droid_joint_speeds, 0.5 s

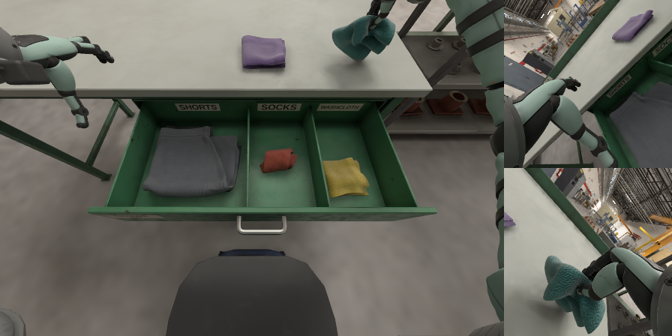R joints 86 59 -34 73 72 -76 48, 776 -307 319, 28 0 -96, 96 0 28, 8, tips 10 22 104, 19 41 105, 3 43 108. L joints 61 79 -4 135 114 -125 103, 491 266 336, 9 0 -100, -100 -2 -9, 81, tips 13 31 89, 18 -110 90, 3 -110 91. Torso joints 97. Base. Head 0 45. Camera 246 0 550, 42 0 -91, 0 -100 0

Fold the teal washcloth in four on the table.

[-0.01, -0.04, -0.01, -0.06, -0.06, 0.09, -0.05, 1.00, 0.000, 0.000, 0.000, 0.000, 0.000, 0.000, 0.000, 0.000, 0.000, 0.00, 0.00, 0.00, 0.00, 0.00, 0.00, 0.00, 0.00, 0.000, 0.000, 0.000, 0.000, 0.000, 0.000, 0.000, 0.000, 0.000, 0.000, 0.000, 0.000, 0.000, 0.00, 0.00]
